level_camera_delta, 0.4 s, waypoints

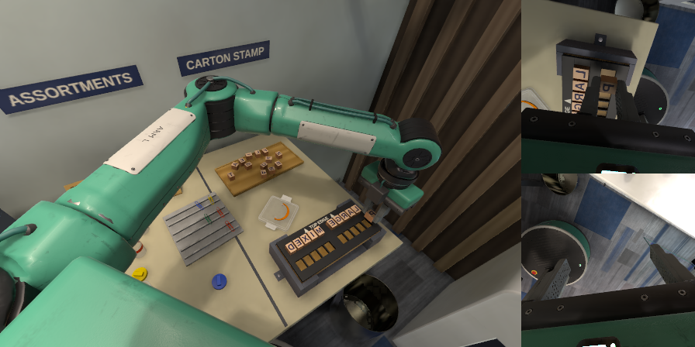R 599 253 -4, 0 100 0, 93 0 -37, 110. L 268 456 315, 1 100 0, 51 -1 -86, 21. Base. Head 22 45. Camera 560, 0 71 70, 100 0 0

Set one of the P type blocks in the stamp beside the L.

R500500500500500500500 L500521500500500500479 B500500500 E499500
